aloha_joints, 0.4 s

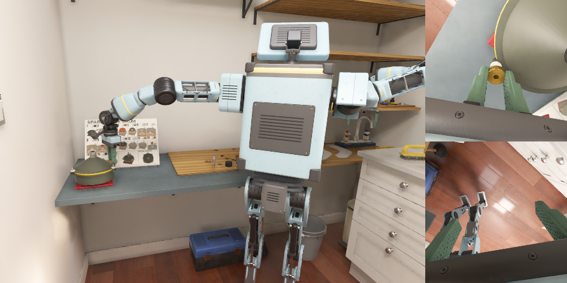R joints -20 116 29 126 108 -76 46, 326 -348 1117, 0 0 -100, 0 -100 0, 110. L joints 88 134 -131 49 129 -61 60, -271 781 933, -1 0 -100, 39 92 -1, 23. Torso joints 519. Base. Camera -1239 -135 1359, 90 36 -25, 38 -93 3
[1.538, 2.331, -2.285, 0.858, 2.250, -1.069, 1.045, 0.21, -0.347, 2.020, 0.502, 2.203, 1.892, -1.333, 0.806, 1.00, 0.519, 0.000, 0.000, 0.000]

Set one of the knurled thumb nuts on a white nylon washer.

[1.560, 2.326, -2.301, 0.857, 2.241, -1.056, 1.051, 0.11, -0.347, 2.020, 0.502, 2.203, 1.892, -1.333, 0.806, 1.00, 0.519, 0.000, 0.000, 0.000]
